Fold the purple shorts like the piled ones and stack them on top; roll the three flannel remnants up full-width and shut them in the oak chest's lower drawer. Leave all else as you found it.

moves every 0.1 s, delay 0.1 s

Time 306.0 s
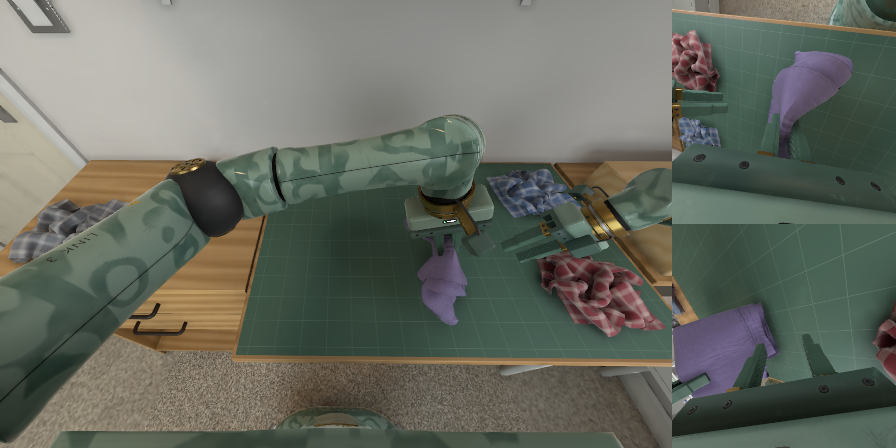C551 R593613319443582506581557491050e638546247 L552595311533594498406533505012e463554303 E500552

hold
hold
hold
L499500500
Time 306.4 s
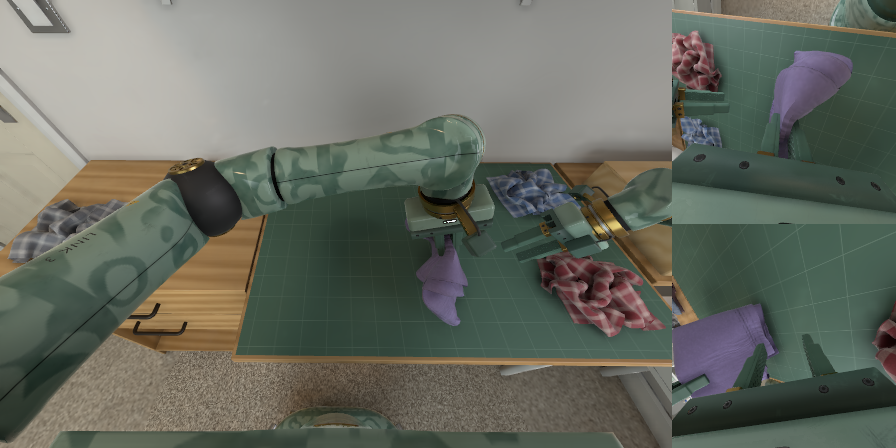C551 R593613319443582506581557491050e638546247 L552595310534594498406534505012e462555303 E500552

hold
L500500500
hold
hold
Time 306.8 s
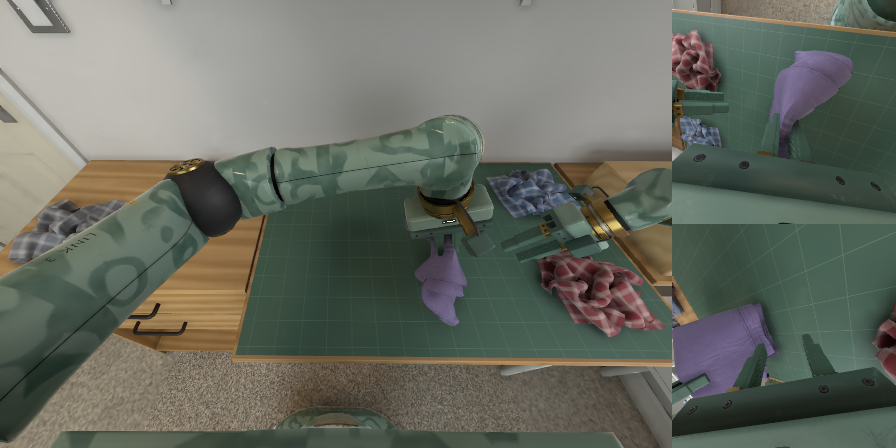C551 R593613319443582506581557491050e638546247 L552595311534594498406534505012e462555303 E500552

hold
hold
hold
hold
